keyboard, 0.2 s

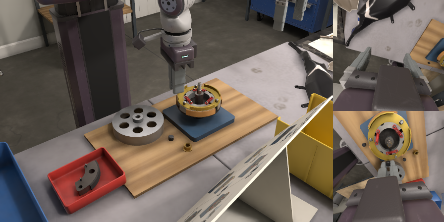R 18 479 737, 0 100 0, 36 0 -93, 13. L 346 404 960, 1 100 0, -73 1 -68, 94. Base. Camera 596, -1 60 80, 100 2 0

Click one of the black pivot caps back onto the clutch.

R> d9 f8 s15 q10 x13
